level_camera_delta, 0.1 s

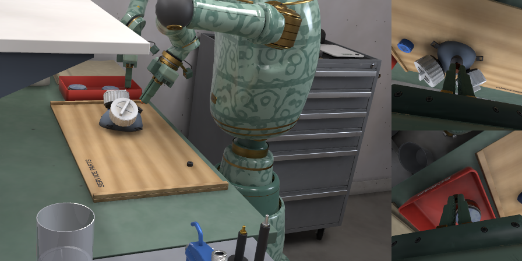R -181 514 1756, 0 100 0, 14 1 -99, 7. L -99 474 1481, -48 86 -16, 37 4 -93, 7. Base. Camera 570, 4 35 93, 99 -11 0

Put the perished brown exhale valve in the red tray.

R501524501500500500497 L494510498500500500498 B500500500
